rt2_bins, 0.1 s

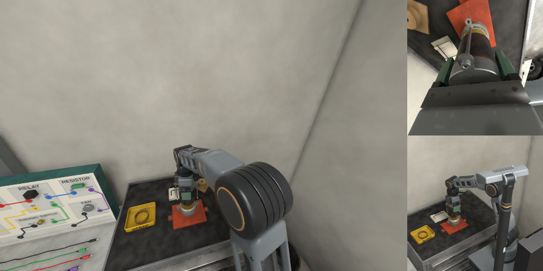R 471 106 175, -1 0 -100, -98 19 1, 74. Base. Camera 29 144 673, 86 -23 -46, -25 -97 0

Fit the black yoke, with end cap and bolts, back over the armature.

0 128 128 122 128 128 128 82 128 128 128
